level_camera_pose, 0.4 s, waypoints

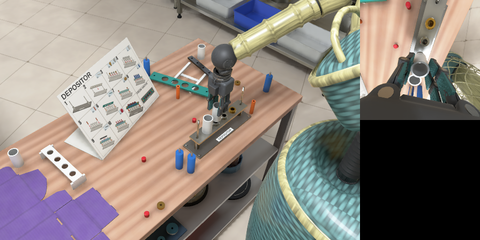R 159 944 981, 0 100 1, 71 0 -71, 36. Base. Camera 1106, 1 72 69, 100 -2 0
R540736495500600501571500429036 B500500500

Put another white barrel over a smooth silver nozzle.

R540742495500600501571501429026
